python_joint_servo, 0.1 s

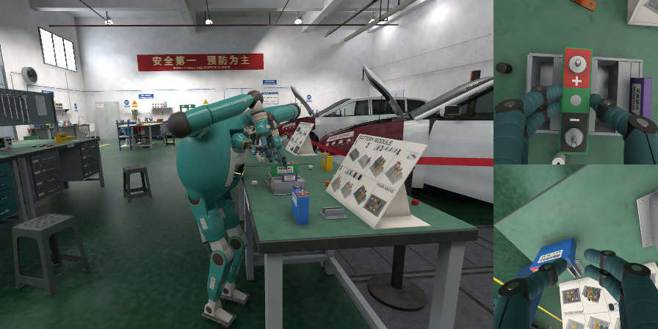R joints 62 83 -28 122 83 -97 -46, 445 -327 199, 32 -6 -94, -10 99 -10, 21, tips 0 -19 145, 12 18 147, -12 18 147. L joints 106 26 -79 107 -101 97 43, 397 -27 118, 31 17 -94, 50 -86 1, 30, tips 0 24 145, 12 -24 146, -12 -24 146. Torso joints 470. Base. Camera 810 -1295 378, -43 88 -19, 90 43 -3
right.servo_j([1.074, 1.455, -0.490, 2.122, 1.455, -1.687, -0.794])
right.gripper.move(0.021)
right.move_thumb(0.000, -0.019, 0.145)
right.move_index(0.012, 0.018, 0.147)
right.move_middle(-0.012, 0.018, 0.147)
left.servo_j([1.852, 0.457, -1.380, 1.876, -1.754, 1.692, 0.756])
left.gripper.move(0.030)
left.move_thumb(0.000, 0.024, 0.145)
left.move_index(0.012, -0.024, 0.146)
left.move_middle(-0.012, -0.024, 0.146)
torso.move(0.470)
base.move(0.000, 0.000, 0.000)

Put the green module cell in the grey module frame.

right.servo_j([1.072, 1.456, -0.490, 2.123, 1.455, -1.685, -0.795])
right.move_index(0.012, 0.019, 0.147)
right.move_middle(-0.012, 0.019, 0.147)
left.servo_j([1.837, 0.451, -1.390, 1.869, -1.767, 1.682, 0.757])
left.gripper.move(0.016)
left.move_thumb(0.000, 0.003, 0.137)
left.move_index(0.012, -0.007, 0.140)
left.move_middle(-0.012, -0.007, 0.141)
